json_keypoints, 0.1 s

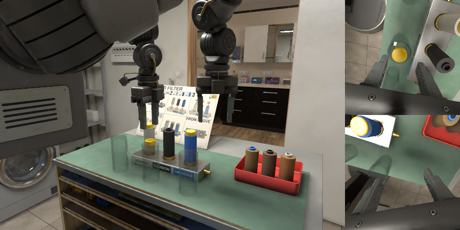R 503 -201 237, 0 1 -100, 66 -75 0, 72. L 416 -12 205, 0 0 -100, 98 19 0, 50. Base. Camera -55 -561 402, 71 67 -23, 69 -73 -1
{"right": {"points": [503.1, -201.4, 357.0, 472.7, -166.3, 237.2, 533.7, -235.3, 236.9]}, "left": {"points": [415.3, -12.3, 324.6, 450.0, -5.2, 204.8, 381.2, -18.6, 204.5]}, "base": [0.0, 0.0, 0.000]}

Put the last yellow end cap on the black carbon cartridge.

{"right": {"points": [500.1, -214.6, 356.3, 463.0, -186.7, 236.5, 536.5, -242.2, 236.2]}, "left": {"points": [411.1, -17.2, 315.2, 445.6, -10.4, 195.3, 376.8, -23.7, 195.2]}}
